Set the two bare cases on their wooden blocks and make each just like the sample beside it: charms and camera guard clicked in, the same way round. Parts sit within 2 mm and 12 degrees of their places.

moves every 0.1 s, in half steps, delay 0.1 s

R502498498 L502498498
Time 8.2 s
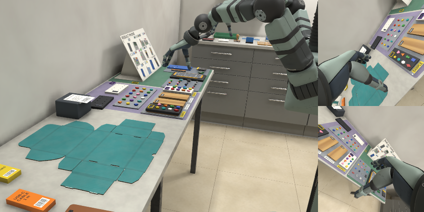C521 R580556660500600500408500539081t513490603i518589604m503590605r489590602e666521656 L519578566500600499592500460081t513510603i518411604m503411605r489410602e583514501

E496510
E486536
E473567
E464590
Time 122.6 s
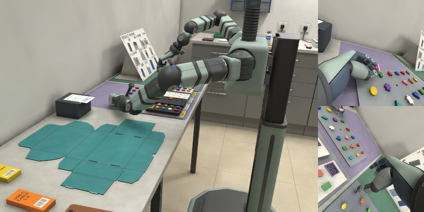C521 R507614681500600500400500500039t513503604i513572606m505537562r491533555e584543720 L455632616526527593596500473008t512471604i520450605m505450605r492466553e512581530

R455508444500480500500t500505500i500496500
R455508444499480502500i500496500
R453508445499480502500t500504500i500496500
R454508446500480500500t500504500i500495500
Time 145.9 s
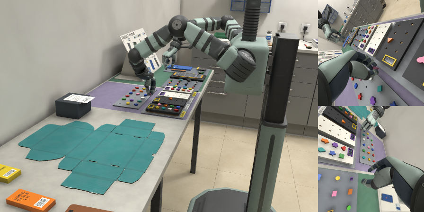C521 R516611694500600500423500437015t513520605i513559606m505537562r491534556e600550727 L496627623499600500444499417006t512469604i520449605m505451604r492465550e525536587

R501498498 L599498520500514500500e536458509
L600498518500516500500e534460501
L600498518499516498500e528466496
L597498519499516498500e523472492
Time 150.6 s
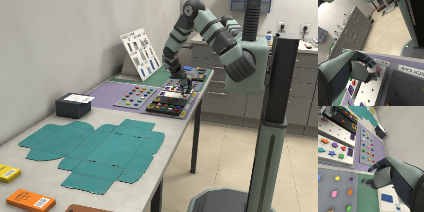C521 R516611694500600500423500437015t513520605i513559606m505537562r491534556e599550727 L535627631500600500428500431021t512477605i520443606m505443605r492466554e535523584

hold
hold
R482506488t500502500i499497500 L495486483
R459514478t501508498i501492498m500500499r500500499 L488474464
R437520468t500502499i500497499m499500500r500501500 L474474437
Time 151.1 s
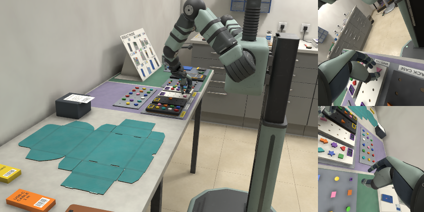C521 R513612693500600500423500437013t513521604i513558606m505537562r491534556e594549725 L534625629500600500428500431021t512477605i520444605m505444606r492466555e536521580

R422526459t500499500i500501500m500500501r501500500 L463480413500502500500
R415530457501498502500m500500501r500500501 L460482403
R413532458 L460480401
R414532460 L460480401
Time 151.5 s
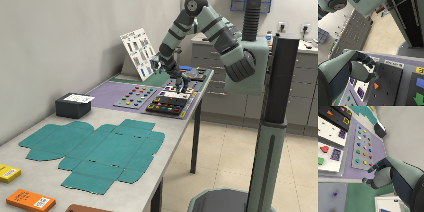C521 R495619685500600500423500436012t513522604i513557605m505537563r492534556e575548718 L526621611500600500427500431021t512477605i520444605m505444606r492466555e536517568

R413530458 L460480401
R418528459500498500500 L460482401
R428530464 L458482402
R456534477 L458480402
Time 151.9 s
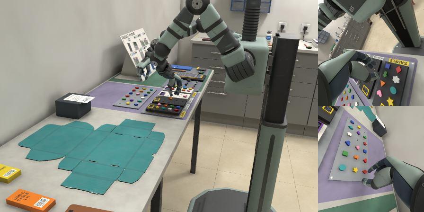C521 R476626676501600500424500435012t513522604i513557605m505537563r491534556e557554705 L517616589500600500427500431021t512477605i520444605m505444606r492466555e536515556

R485532490501500502500 L460480403
R500520500 L463480404
R502506501 L465482410
L469486426
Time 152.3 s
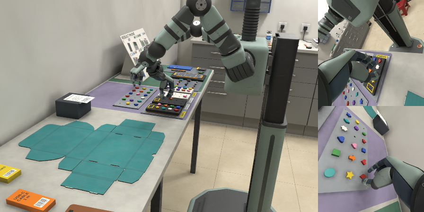C521 R472631674500600500424500435012t513522604i513557605m505537563r491534556e554557703 L508613570500600500427500431021t512477605i520444605m505444606r492466555e536515548

R502498499 L477490448
L491494474
L500498494
hold
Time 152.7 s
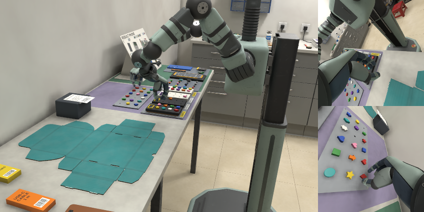C521 R471632674500600500424500435012t513522604i513557605m505537563r491534556e554557703 L503611557500600500427500431021t512477605i520444605m505444606r492466555e535517542

hold
hold
hold
L502500501
L503498503
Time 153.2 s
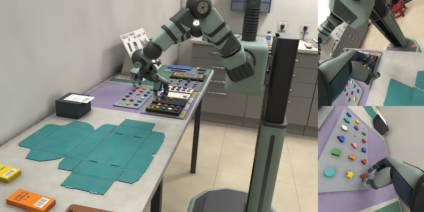C521 R472632674500600500424500435012t513522604i513557605m505537563r491534556e554557703 L503611558500600500427500431021t512477605i520444605m505444606r492466555e535517542

L503498503
hold
hold
R502506499e496514499
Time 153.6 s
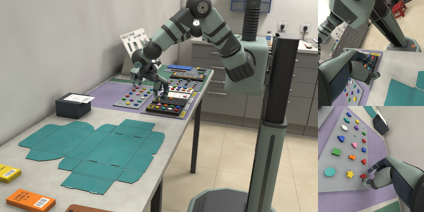C521 R472632674500600500424500435012t513522604i513557605m505537563r491534556e554557703 L503611558500600500427500431021t512477605i520444605m505444606r492466555e535517542

R502512499
R502514499
R502514499
hold
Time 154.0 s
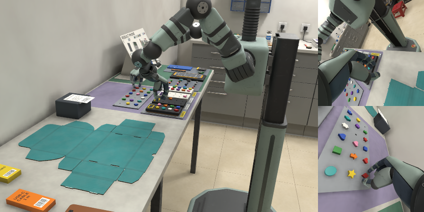C521 R471635674500600500424500435012t513522604i513557605m505537563r491534556e554560703 L503611558500600500427500431021t512477605i520444605m505444606r492466555e535517542

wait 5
R504502499t500501500i500499500
Rt500505500i500495500
R502502499
Ri500495500
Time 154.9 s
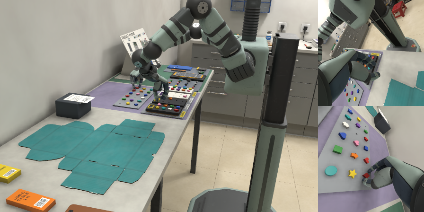C521 R471635674500600500424499435009t513524604i513555606m505537563r491534556e553560703 L503611558500600500427500431021t512477605i520444605m505444606r492466555e535517542

R504504501t500504500i500496500
Rt500501500i500497499m500500499r500500499
Rt500505498i501493497m500500497r500500498
Rr500500497
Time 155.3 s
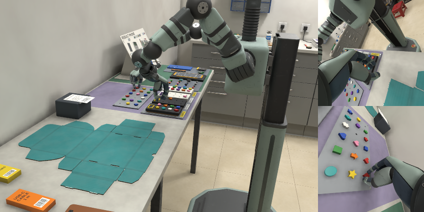C521 R471635673499600500424499435005t513527604i513552606m505537563r491534556e554560703 L503611558500600500427500431021t512477605i520444605m505444606r492466555e535517542

R502502501t501507498i501494498m500500497
Ri501494499m500500497r500500498
R502500499r500500498
R502488499t500506499m500500497r500500498
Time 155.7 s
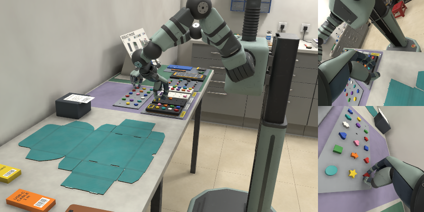C521 R471635674500600500424500435003t513527604i513550605m505537559r491534553e553560703 L503611558500600500427500431021t512477605i520444605m505444606r492466555e535517542

R505474496r500500498
R518462483
R533460464m500500498r500501498
R551472444
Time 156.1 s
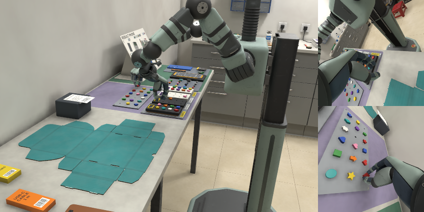C521 R474630671500600500424500435003t513527604i513550605m505537556r491534550e556555705 L503611558500600500427500431021t512477605i520444605m505444606r492466555e535517542

R564488430
R568496425e516490512
R568498425t501506498r500501499
R566498425
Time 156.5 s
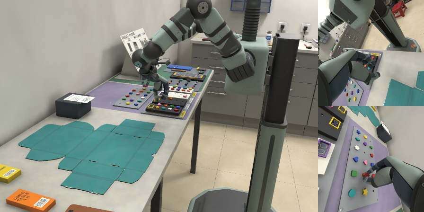C521 R487627656500600500424500435003t513528604i513550605m505537555r491535549e560551707 L503611558500600500427500431021t512477605i520444605m505444606r492466555e535517542

R570496422
R569496420
R570498422500502500500
R568498425e480492474
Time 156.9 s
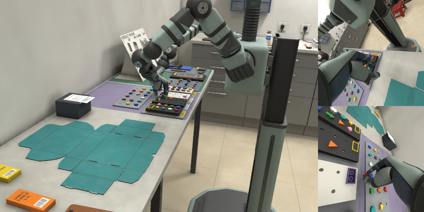C521 R502627639500600500424500435003t513528604i513550605m505537555r491536548e559547704 L503611558500600500427500431021t512477605i520444605m505444606r492466555e535517542

R568496423
R570498422
R570498422498500501500
R566498425
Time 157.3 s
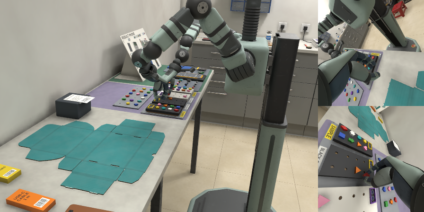C521 R515627624500600501423500436003t513528604i513550605m505537555r491536548e555545697 L503611558500600500427500431021t512477605i520444605m505444606r492466555e535517542

R564498430
R548504449
R533512468
R515508487
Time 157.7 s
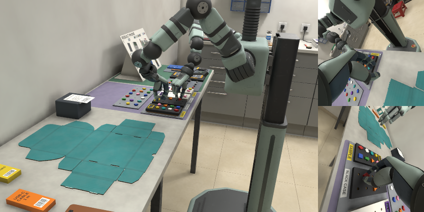C521 R529628609499600501423500436003t513528604i513550605m505537555r491536548e548540680 L503611558500600500427500431021t512477605i520444605m505444606r492466555e535517542

R506502498
hold
hold
hold
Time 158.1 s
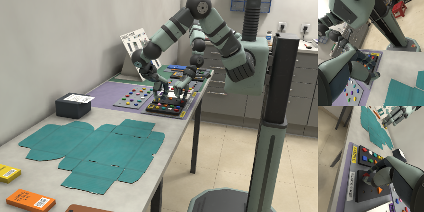C521 R530629608500600500423500436003t513528604i513550605m505537555r491536548e548540679 L503611558500600500427500431021t512477605i520444605m505444606r492466555e535517542

hold
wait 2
R503500503
hold
hold
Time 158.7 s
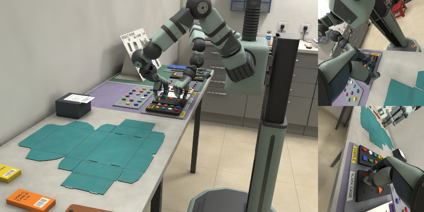C521 R530629608500600500423500436003t513528604i513550605m505537555r491536548e548540680 L503611558500600500427500431021t512477605i520444605m505444606r492466555e535517542

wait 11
R501502504
R501506504
R501506504
hold
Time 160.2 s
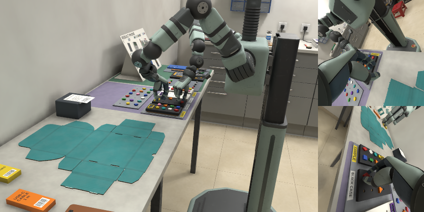C521 R530630608500600500423500436003t513528604i513550605m505537555r491536548e548541680 L503611558500600500427500431021t512477605i520444605m505444606r492466555e535517542

R502502501
R502502499
R502502499
R502502501
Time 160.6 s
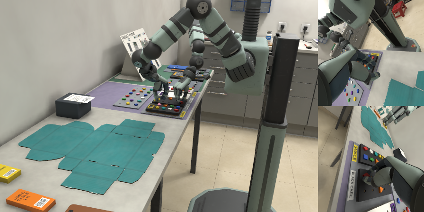C521 R530631608500600500423500436003t513528604i513550605m505537555r491536548e547541680 L503611558500600500427500431021t512477605i520444605m505444606r492466555e535517542

hold
hold
hold
R502500501t501503499i500497499e498510507
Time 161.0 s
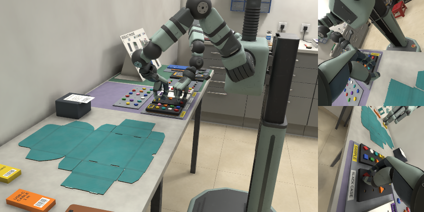C521 R530631608500600500423500436003t513528604i513550605m505537555r491536548e547542680 L503611558500600500427500431021t512477605i520444605m505444606r492466555e535517542

Rt500499500i500499500
R502500501i500501500
Ri500501500
Rt500499500i500501500
